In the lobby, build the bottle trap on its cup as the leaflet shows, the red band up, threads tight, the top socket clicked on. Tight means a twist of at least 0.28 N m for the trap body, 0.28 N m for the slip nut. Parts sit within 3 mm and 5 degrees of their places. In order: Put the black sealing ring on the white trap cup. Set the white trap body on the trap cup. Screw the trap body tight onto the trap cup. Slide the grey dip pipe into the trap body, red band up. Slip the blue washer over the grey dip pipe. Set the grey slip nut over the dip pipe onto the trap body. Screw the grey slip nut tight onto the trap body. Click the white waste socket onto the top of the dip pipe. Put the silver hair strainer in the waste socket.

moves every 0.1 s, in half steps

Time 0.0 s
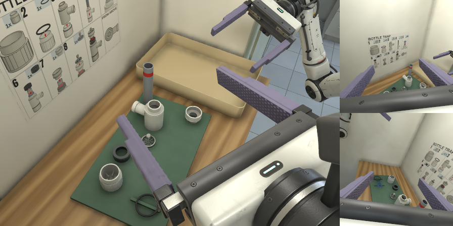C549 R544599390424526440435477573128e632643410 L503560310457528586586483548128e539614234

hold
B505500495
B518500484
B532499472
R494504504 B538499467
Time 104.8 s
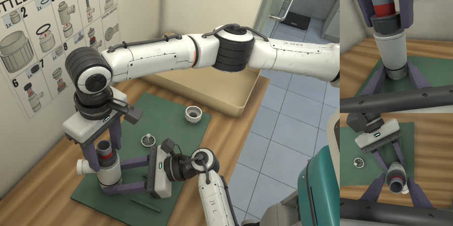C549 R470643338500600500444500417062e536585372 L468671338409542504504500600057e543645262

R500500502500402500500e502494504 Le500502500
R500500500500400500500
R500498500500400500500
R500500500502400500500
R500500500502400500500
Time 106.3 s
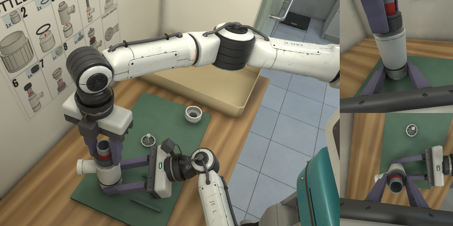C549 R470643338499600500593501463050e536584373 L468671338409542504504500600057e543646262

R500500500500522500494
R500500500500560500500
R500500500500586500500e498494498
R500500500500596500500
R500500500500596500500
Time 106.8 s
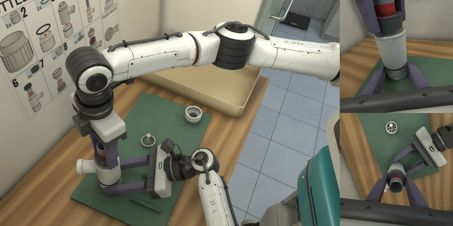C549 R470643338500600500564501424050e536584372 L468671338409542504505500600057e543645262

R500500500500596500500
R500500500500596500500
R500500500500596500500e502498500
R500500500500596502500
R500500500498596502500
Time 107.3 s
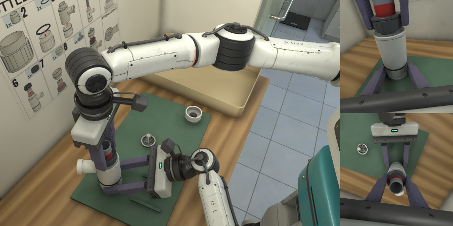C549 R470643338500600501478501402050e536584372 L468671338409542504505500600057e543645262

R500500500498596500500
R500500500500598500500e502498498
R500500500500598502500
R500500500500596502500
R498500500498596502500
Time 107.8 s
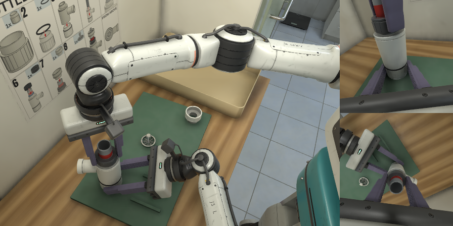C549 R470643338500600501406500467050e536585372 L468671339409542505505500600057e543646262

R498500500498598502500 L500500498
R500500502500578500495
R500500500500538500500
R500500500500514500494
hold
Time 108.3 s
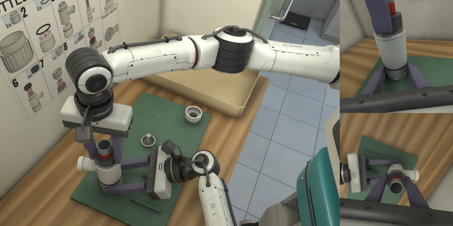C549 R470643338500600500402500517050e536586372 L468671339409542506507500600057e543646261

R500500502
hold
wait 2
R500500500500504500513 L500500498500496500521
Re500492502
Le504496506
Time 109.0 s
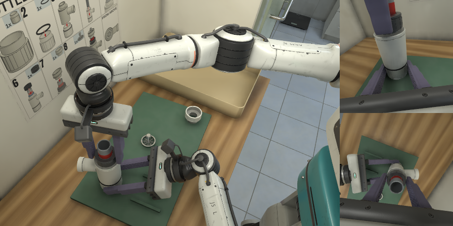C549 R470643338500600500402500519063e536585372 L468671338409542505505501600058e543645261

hold
hold
hold
R500500500500476500500 L506498498
R500498500500434500500 L518492499
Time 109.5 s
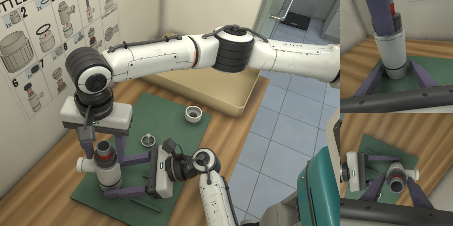C549 R470643338500600500401500512063e536585372 L469671338409542504504500600078e543646262

R500498500500408500500e502494502 L540482499
R500498500500400500500 L566470497
R500496500500398500500 L581466496500502498492
R500498500500398500500 L580470498500506496500
R500498500502398500500 L572480500498514494500
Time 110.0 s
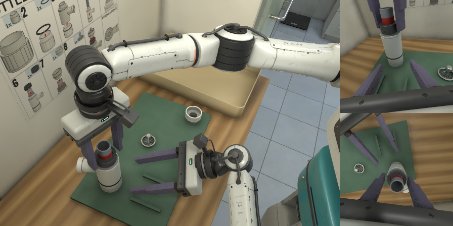C549 R470642338500600500439500421063e536585372 L488663338411544508509500600078e547649260

R500498500502398500500e500492500 L564492503495522490500e505508486
R500496498500398500500 L558500503495528486500e499510466
R500496502500400500500 L556502502495532486500
R500498500500400500500 L556502502495530486500
R500498500500398500500 L558502505495530486500
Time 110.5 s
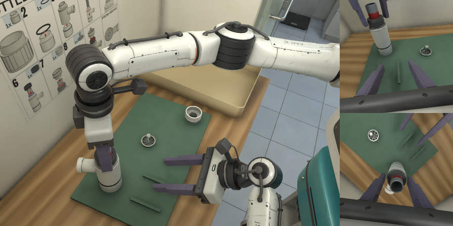C549 R470642338500600500522500402063e536584372 L503662338421555527533502595070e548651250

R500498500500398500500 L558502505495530488500
R500498500502398500500e498490498 L556502502495528488500
R500498500502398500500 L546500502497524488500
R498496500500398500500 L530500500499516492500
R500498500500400498500 L516502501498510496500
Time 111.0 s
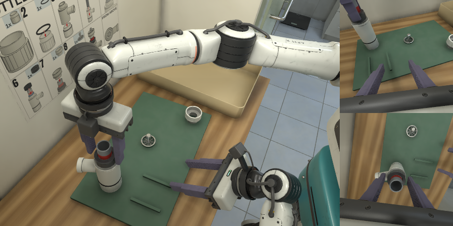C549 R470641338500600500593500464063e536583372 L516663339435563542554500584070e547651243

R500498500500400500500
R500496500500398500500 L502498500
R500498500502398500500e500492498
R500498500502398500500 L500500500
R500496500500398500500
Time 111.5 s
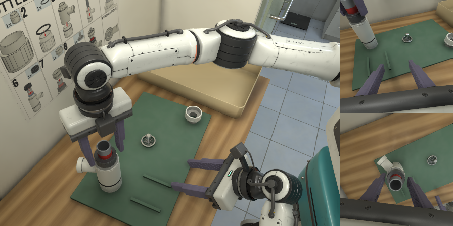C549 R470640338500600501582500557063e536582372 L517663339436564543556500583070e547651243

R498496500498398500500
R500498500500398500500
R506496498502422500500
R514490497502464502500e504492522
R522488496501492510500e508492549
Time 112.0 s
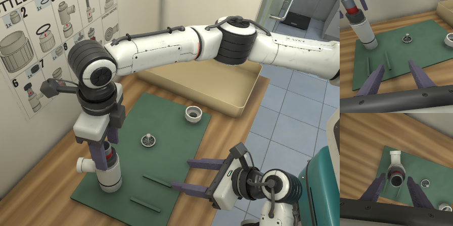C549 R471639337499600501522499598063e537582374 L517663339436564543556500583070e547651243

R531490494504500520500e516496570
R539494495506500527500
R543496495506500531500
R550500508506502527509
R561512535503506514500
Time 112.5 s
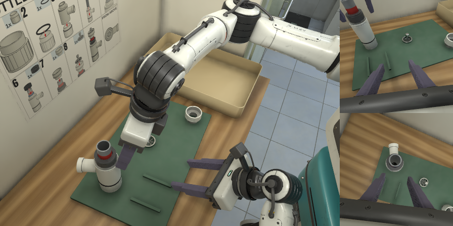C549 R482637337474596506522499597063e543581394 L517663339436564543556500583070e547651243

R566524557502510504500
R564528571500512500500
R562530575500512500500
R560530575502512500500
R560530575502512500500e561510565
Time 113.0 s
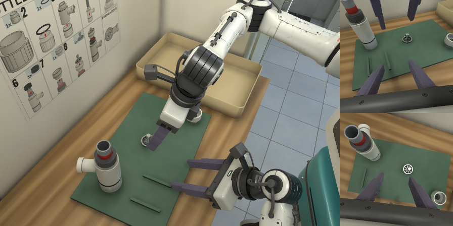C549 R499644356471595510533500594072e557586414 L517663339436564543556500583070e546651243

R560528577502512500500e567506562
R562528577502512500500
R560530575502512500500
R560528575502512502500
R560528575502512502500
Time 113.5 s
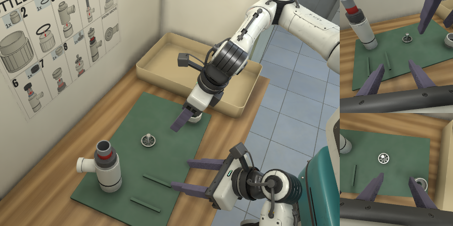C549 R516652377470594514543500590072e579589430 L517663339436564543556500583070e547651243

R560528575502512500500
R556528573500510500500
R549524562500508500500
R535516543502508500500
R518508524
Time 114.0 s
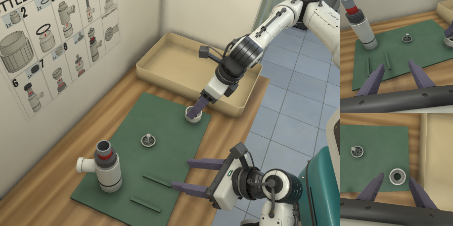C549 R530659395471594518552500586072e602590437 L517663339436564543556500583070e547651243

R507504511
R502502502500500500500
hold
hold
R496512502
R494526504
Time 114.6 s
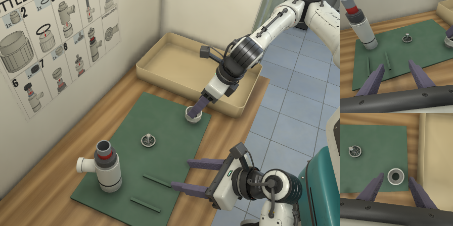C549 R531660396471594518552500585072e603590438 L517663339436564543556500583070e547651243

R494538504
R492544503
R492540503
R494532504
R496516502
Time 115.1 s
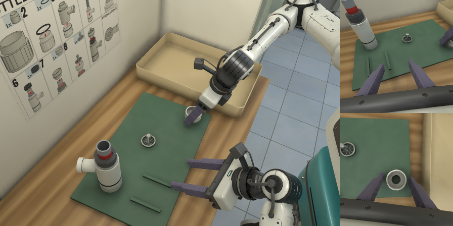C549 R529671397471594518552500585072e601594437 L517663339436564543556500583070e547651243

R498504500
hold
R500500502500500500460
R500500500500500500460
R500500500500500500460
hold
R500500500500500500460
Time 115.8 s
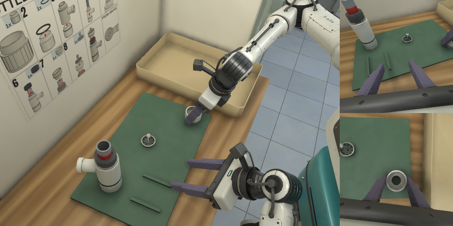C549 R529671397471594518552500585053e601594437 L517663339436564543556500583070e547651243

R500500500500502500490
R500498500500500500490
R500484500500500500490
R498466496500500500500
R491444485500494500500
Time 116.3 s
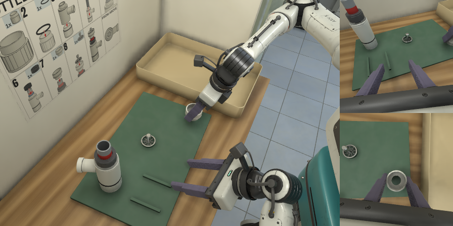C549 R528666397471594518552500585052e601593437 L517663339436564543556500583070e547651243

R482424476500490500500e476474496
R473414466500488498500
R465418457500488498500
R456434444500488500500
R447448432500486500500
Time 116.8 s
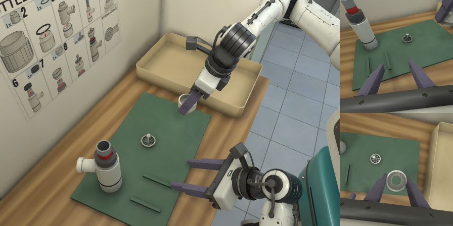C549 R519645384469594514541500591052e589587434 L517663339436564543556500583070e547651243

R442458425500486500500
R440464423500488502500
R440466425500488502500
R442466425500486502500e428476448
R442466423498486500500
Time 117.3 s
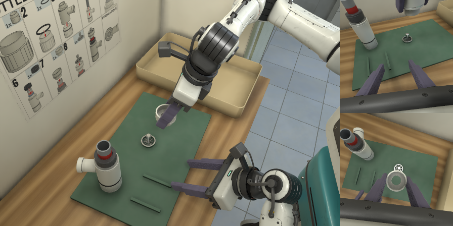C549 R504636365468594511531499595052e565582421 L517663339436564543556500583070e547651243

R440466423498488500500
R440466423500488502500
R442466423500486502500
R444466427500486502500
R447470434500488502500
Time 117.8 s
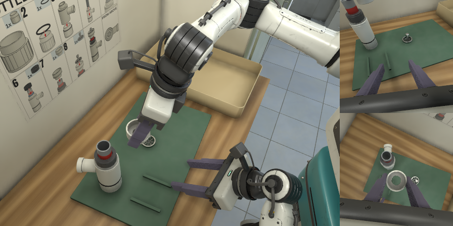C549 R486626342467594507518499598052e549576403 L517663339436564543556500583070e547651243

R460478449498492502500
R474484468498494502500
R487492485
R496498496500500502500
hold
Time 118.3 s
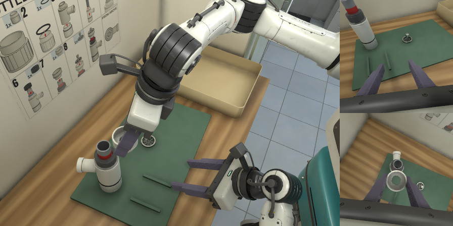C549 R481623336466594505514500599052e544575395 L517663339436564543556500583070e547651243

hold
hold
R482502503
R463504505
R453506506
R451504506
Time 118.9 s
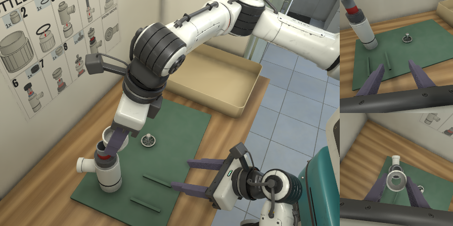C549 R475624337467594505514500599052e543575392 L517663339436564543556500583070e547651243

R459502505e493494481
R474502504
R488504503
R496510500
R500514500
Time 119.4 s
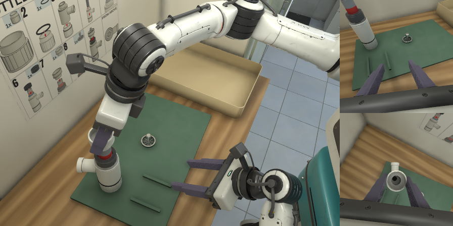C549 R468625338466594505514500599052e542575389 L517663339436564543556500583070e547651243

R500512500
R500508500
hold
hold
hold
R500508500
